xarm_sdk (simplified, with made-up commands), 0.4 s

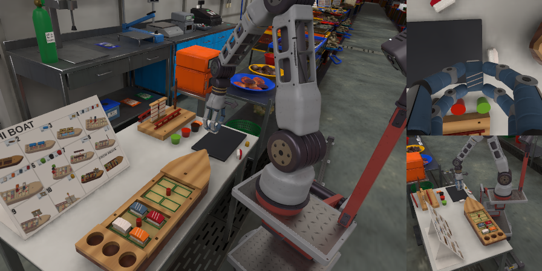R 212 -400 952, 9 3 -100, 95 29 9, 21, tips 18 -18 146, 18 19 146, -18 19 146, -18 -17 146. Base. Camera 956 265 1507, -62 -59 -52, -73 68 10
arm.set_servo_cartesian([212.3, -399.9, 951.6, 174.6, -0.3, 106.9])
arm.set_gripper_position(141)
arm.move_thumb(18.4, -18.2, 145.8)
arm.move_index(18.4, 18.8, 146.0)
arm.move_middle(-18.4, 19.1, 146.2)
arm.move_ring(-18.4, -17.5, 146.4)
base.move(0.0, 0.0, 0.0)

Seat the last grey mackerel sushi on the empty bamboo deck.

arm.set_servo_cartesian([298.2, -352.8, 959.7, 174.2, 0.0, 107.4])
arm.set_gripper_position(40)
arm.move_thumb(18.4, -12.7, 143.8)
arm.move_index(18.4, 10.9, 143.3)
arm.move_middle(-18.4, 9.9, 143.0)
arm.move_ring(-18.4, -8.4, 143.4)
base.move(0.0, -0.1, 0.0)
